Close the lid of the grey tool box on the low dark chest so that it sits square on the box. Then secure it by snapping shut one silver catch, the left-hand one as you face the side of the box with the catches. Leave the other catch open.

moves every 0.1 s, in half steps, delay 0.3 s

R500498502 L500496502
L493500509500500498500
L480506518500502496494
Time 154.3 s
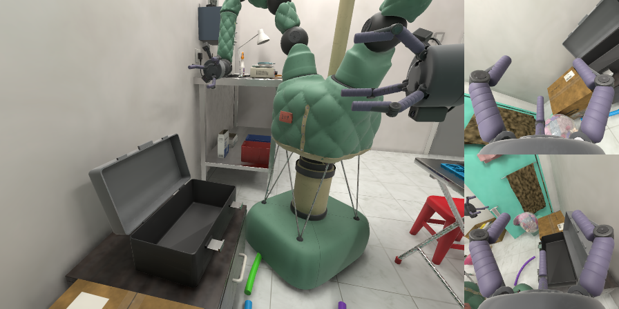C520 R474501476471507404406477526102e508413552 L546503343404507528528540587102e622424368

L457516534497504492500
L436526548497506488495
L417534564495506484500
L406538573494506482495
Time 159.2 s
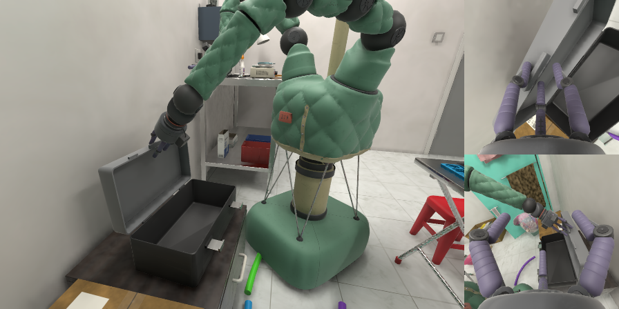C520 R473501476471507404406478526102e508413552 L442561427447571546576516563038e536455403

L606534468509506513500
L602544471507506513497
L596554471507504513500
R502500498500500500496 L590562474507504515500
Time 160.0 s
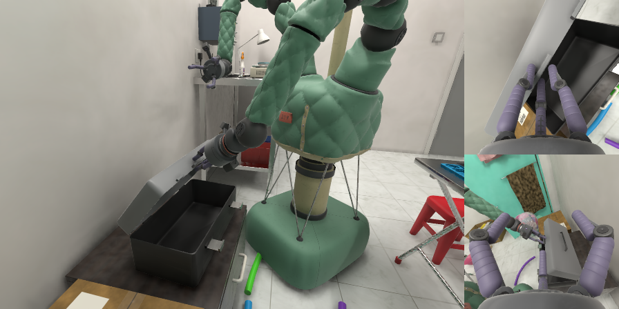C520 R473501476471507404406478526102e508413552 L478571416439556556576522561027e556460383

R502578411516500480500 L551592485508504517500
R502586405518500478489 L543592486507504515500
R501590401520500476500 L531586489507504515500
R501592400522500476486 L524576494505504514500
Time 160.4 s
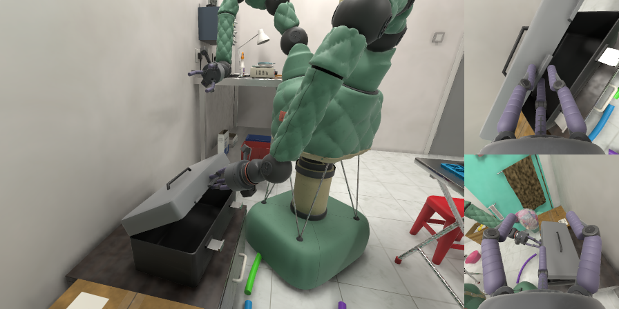C520 R473508468472513405405482525079e504416547 L491586412436546561576527560024e564477376

R503592399522502476500 L516562497505502510500
R503592399522502476486 L512552497503502508500
R503592399522502476500 L508542497
R501590400520500476486 L508534497
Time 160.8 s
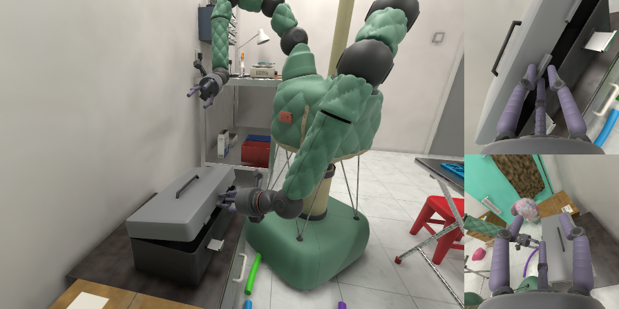C520 R473524451476527407403493523060e496424535 L497602410433537565575531559024e570498376

R501590400520500476500 L518518494
R501590401520500476487 L529504489498498500493
R501590401522502476500 L546498478496494498500
R499590400522502476487 L555500465494490499477
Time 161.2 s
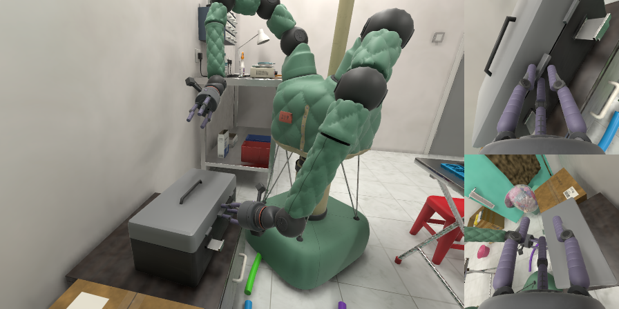C520 R473541434480542411403504523039e490433518 L498611409433534566574532559024e572509379

R501590400522502476500 L555512445490480497500e549488463
R499590400520500478489 L544522430486474495500e547490470
R499592402520500478500 L519534416481468494500
R500592406520500476492 L494540414479466492500
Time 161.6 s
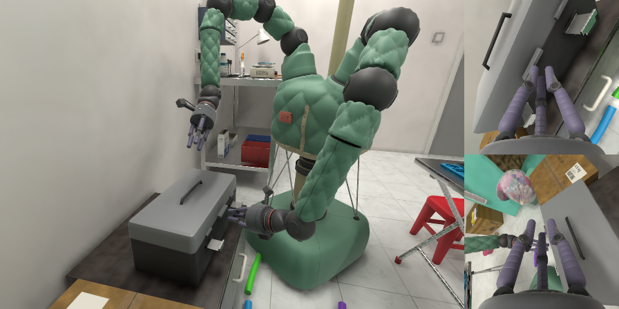C520 R473557416488555417404515524018e488443501 L505612406431535563572533560007e577508376

R499594422520502476500 L476544414479466492500
R499596442518502478500 L471542420481468494500
R499584468515502485500 L474534434486472495500
R501564486511502489500 L480524454488480497500
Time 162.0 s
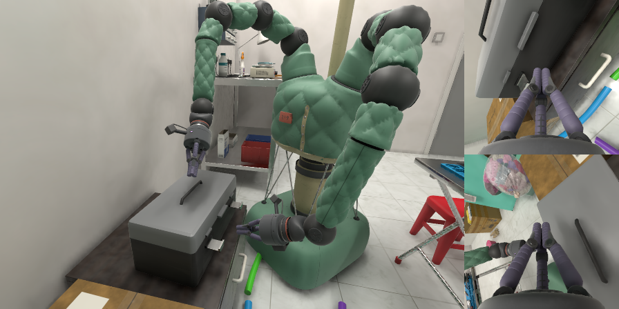C520 R473573399497565424407526526002e488456484 L509617392423543547562538569002e583508373

R500534496 L488510475492488499500
L493502491496494498500
R498500502 L498498498
hold
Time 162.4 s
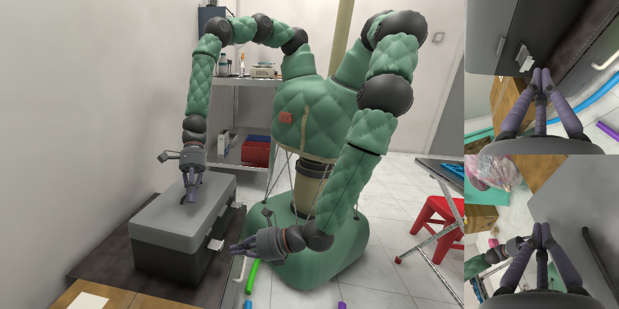C520 R473589391504572431410533530002e488470475 L505624380418549529552542575002e583512375

hold
hold
hold
R502494502 L500494502
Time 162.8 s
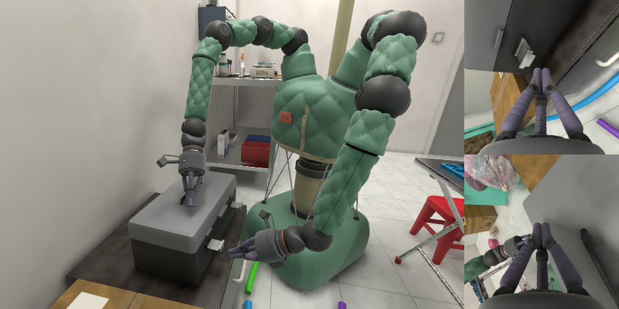C520 R473591391504573432411534531002e488471474 L504625379417550526550543575002e582512376

L500492502
R504494504
L500494502
R502496502
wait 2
R500506502 L488504505
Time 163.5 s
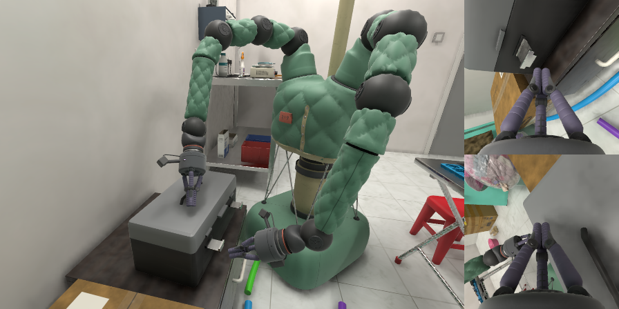C520 R473590391504573432411534531002e488471475 L504625379417550526550543575002e582512375

R500516504 L475512510
R500522504 L463520513
R500522504 L461518514
R500516502500500500500 L471502511
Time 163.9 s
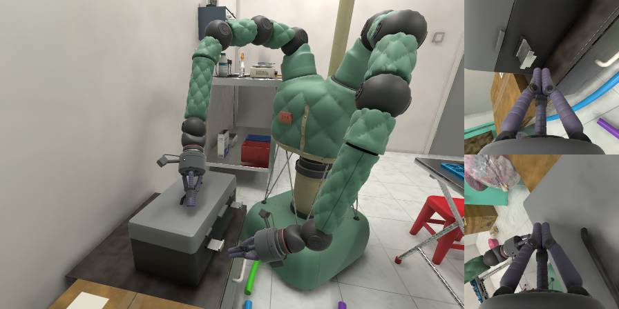C520 R473591391504573432411534531002e488471475 L504625379417550526550543575002e582512376

R502512504 L483480508
R502508504 L494460503
R504512504 L498448500
R506516503 L494446503
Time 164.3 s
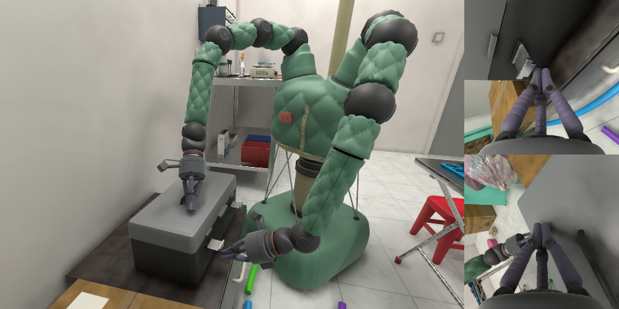C520 R473595391505573432411534530002e489475474 L497628381418550526550543575002e578516380

R506520503 L488448505
L479456508
L475464508
R512524503 L475474508
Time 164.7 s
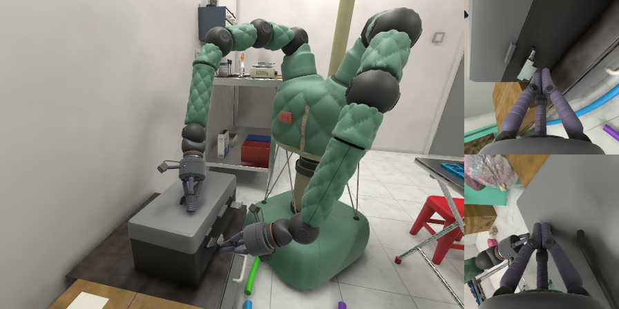C520 R473595391504572431411534530002e489476475 L496621381417550526550543575002e577509377

R516530503 L477484508
R522534502 L481490508
R526538502 L479492508
R530542499 L475492508
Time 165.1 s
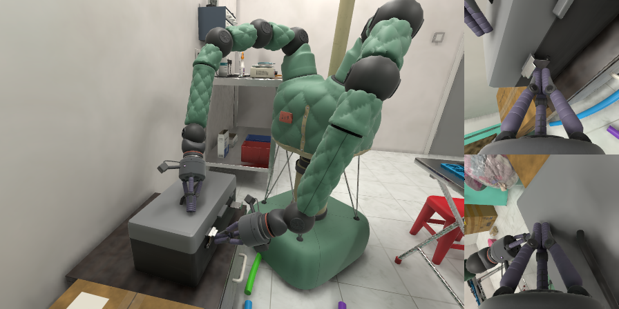C520 R473595391504572431411534530002e489477475 L493614383417550526550543575002e574503376

R534544499 L475492508
R538544501
hold
hold
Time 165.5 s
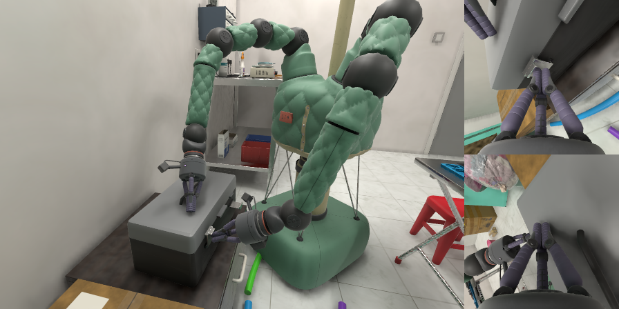C520 R472595391503572430411533530002e489477475 L491614383418551525550543575002e573502377

hold
R532536501 L493496507
R524526502 L504500504
R516506501 L522502498
R512478501504498496540 L543504492500500502540
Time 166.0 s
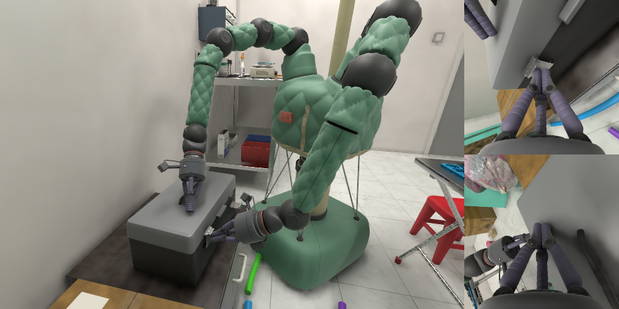C520 R472595391502572430410532531002e489477475 L491614383418551525550543575002e573502377

R509442505504498498540 L565490482500500500540
R503402512502498498540 L576470477500500500540
R496378522500500500540 L578448477500500500540
R501382530500500500540 L574436477500500500540
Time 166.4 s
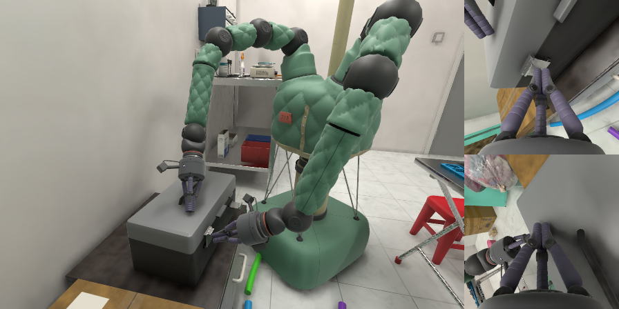C520 R473595391504573432411534531002e489476475 L493615383418550526550543575002e575502376

R501402532500500500540 L561438483500500500540
R501424528500498500540 L543448488500502500540
R502456520500498498540 L524468496500502500530
R501478510500498500540
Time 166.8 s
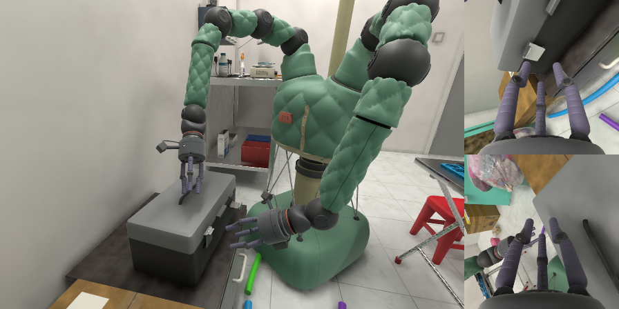C520 R473578394504573432411534531041e488458478 L506608378417550525549543575054e584494370

R502494504500500500523
R500496502
hold
hold
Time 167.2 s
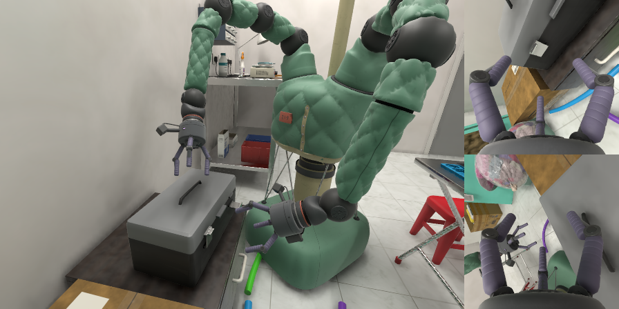C520 R473568397505573432411534530098e488449481 L512602377418550526550543575102e588487367

hold
R502498502
hold
hold
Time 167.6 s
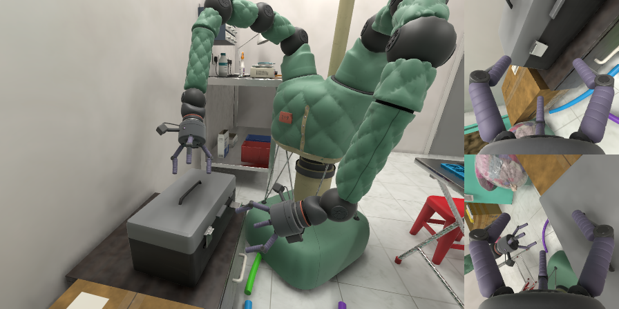C520 R472568397505573432411534530102e488449482 L512601377417550526550543575102e588487367

hold
hold
hold
hold
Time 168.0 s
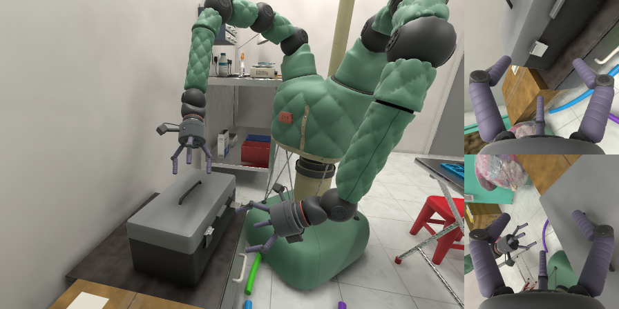C520 R473568397505573432411534530102e488449481 L512601377417550526550543575102e588487367

hold
hold
hold
hold
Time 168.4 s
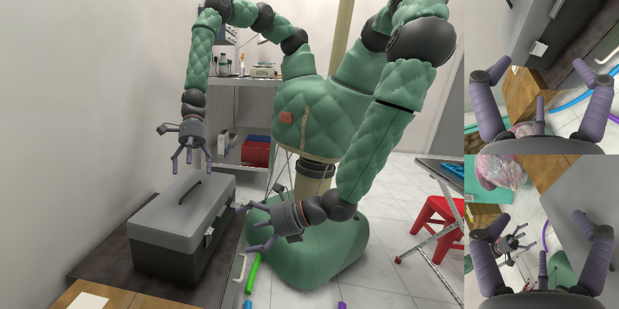C520 R473568397505573432411534530102e488449481 L512602377417550526550543575102e588487367

done
